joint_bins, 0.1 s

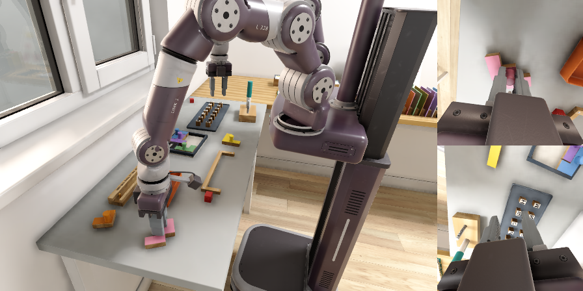R joints -8 20 13 115 0 32 -115, 403 -138 170, 0 0 -100, 83 55 0, 38. L joints 47 35 35 88 0 23 -32, 328 473 32, 0 0 -100, 25 -97 0, 16. Torso joints 695. Base. Camera 53 854 518, 28 -82 -50, -94 -34 3

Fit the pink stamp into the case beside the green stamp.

128 128 128 128 128 128 128 104 128 124 127 130 128 130 128 1 128 128 128 128
